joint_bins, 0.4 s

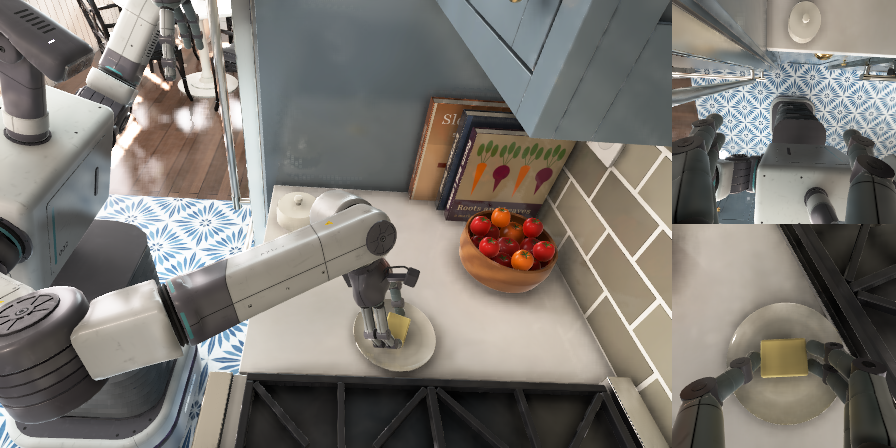R joints 133 35 -109 70 -94 75 -34, 805 -247 31, 46 -17 -87, -36 -93 0, 47, tips 0 -32 145, 12 32 146, -12 31 146. L joints 169 33 -84 97 150 -115 172, 401 104 336, 0 0 -100, 0 -100 0, 126, tips 0 75 145, 12 -74 147, -12 -74 147. Torso joints 104. Camera 663 -638 622, 5 74 -68, 100 0 7

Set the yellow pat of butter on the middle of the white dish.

127 128 128 128 127 127 128 64 128 128 128 128 128 128 128 129 128 128 128 128 128 128 128 128 255 128 128 128 128 128 128 128 128 128 128
